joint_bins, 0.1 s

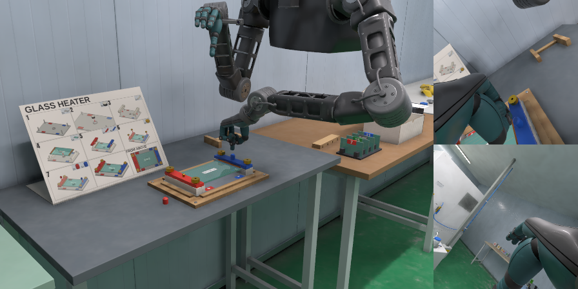R joints 10 6 -27 141 28 -65 -6, 419 41 449, 46 54 -70, 44 54 71, 96, tips 15 -12 123, 21 106 124, 4 106 125, -13 107 122. L joints 23 41 -71 120 39 -43 -6, 302 -16 94, 4 -14 -99, -25 96 -14, 0, tips 23 -45 81, 17 -49 125, 6 -43 78, -10 -40 67. Torso joints 525. Base. Camera 1048 1102 546, -50 -81 -31, -85 52 0

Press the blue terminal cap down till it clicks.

128 128 128 128 128 128 128 255 128 128 128 128 128 128 128 128 128 128 128 128 127 128 128 127 127 129 127 0 127 129 127 128 128 128 128 128 128 128 128 128 128 128 128 128
